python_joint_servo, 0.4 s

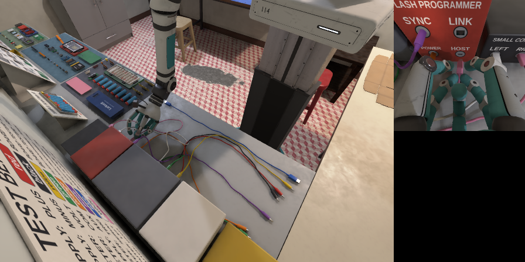R joints 41 86 86 -54 -52 152, 612 -264 42, 83 13 -55, -35 -65 -68, 23, tips 0 -29 147, 27 -9 146, 5 7 147, 12 -17 93, -8 -3 147. Torso joints 940. Base. Camera 733 250 669, -40 -45 -80, -72 70 -3
arm.servo_j([0.711, 1.496, 1.499, -0.946, -0.904, 2.657])
arm.gripper.move(0.023)
arm.move_thumb(0.000, -0.029, 0.147)
arm.move_index(0.027, -0.009, 0.146)
arm.move_middle(0.005, 0.007, 0.147)
arm.move_ring(0.012, -0.017, 0.093)
arm.move_little(-0.008, -0.003, 0.147)
torso.move(0.940)
base.move(0.000, 0.000, 0.000)

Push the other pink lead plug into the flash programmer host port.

arm.servo_j([0.699, 1.503, 1.481, -0.937, -0.897, 2.666])
arm.gripper.move(0.021)
arm.move_middle(0.004, 0.005, 0.146)
arm.move_little(-0.006, -0.002, 0.145)
